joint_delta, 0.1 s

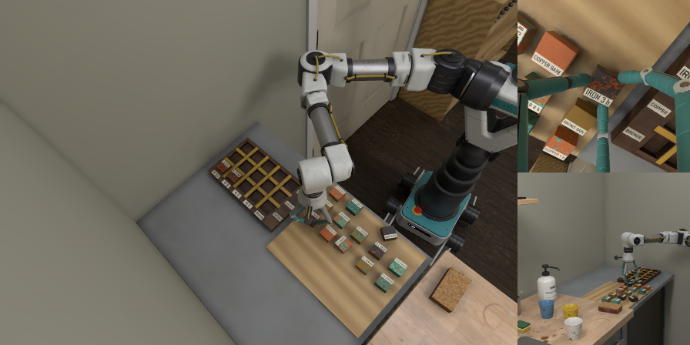R joints 102 60 -93 108 94 -92 143, 579 -324 38, 0 0 -100, -9 -100 0, 40, tips 0 -25 198, 24 13 199, -24 13 199. Torso joints 286. Base. Camera 965 -90 1145, -33 -37 -87, -61 79 -11

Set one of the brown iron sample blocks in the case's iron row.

R524509516483512465479485t500506498i487494497m513494497 B500500500
